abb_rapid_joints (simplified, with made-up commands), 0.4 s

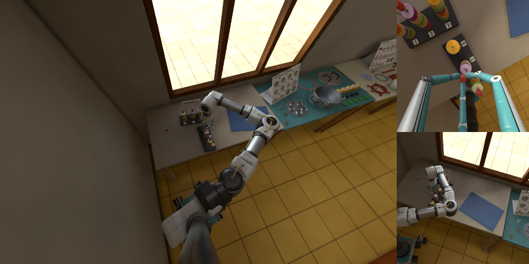R joints 81 77 -80 104 -92 92 14, 441 -384 181, 0 0 -100, -98 -22 0, 13, tips 0 -12 199, 11 6 199, -12 7 199. Torso joints 448. Base. Camera 33 -47 1095, 40 -26 -88, -55 -83 0
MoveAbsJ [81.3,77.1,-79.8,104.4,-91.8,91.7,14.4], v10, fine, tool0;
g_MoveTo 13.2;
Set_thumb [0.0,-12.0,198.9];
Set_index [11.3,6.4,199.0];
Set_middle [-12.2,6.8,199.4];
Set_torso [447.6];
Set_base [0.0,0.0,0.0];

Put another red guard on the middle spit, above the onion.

MoveAbsJ [80.4,78.3,-79.9,103.8,-92.2,91.0,12.5], v40, fine, tool0;
g_MoveTo 0.0;
Set_thumb [0.0,-6.0,197.0];
Set_index [1.5,1.4,195.3];
Set_middle [-2.3,0.5,195.5];
Set_base [-0.1,0.0,0.0];
